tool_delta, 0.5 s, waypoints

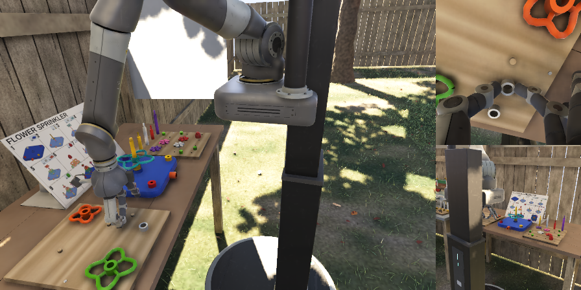R -324 524 624, 0 100 0, -9 0 100, 20, tips 0 -24 175, 30 109 170, 0 19 178, -30 108 170. Base. Camera 559, -2 43 90, 100 5 0

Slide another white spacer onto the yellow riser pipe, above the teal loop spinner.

R502553382500500500485t500511496i500499501m500483494r500489505 B500500500
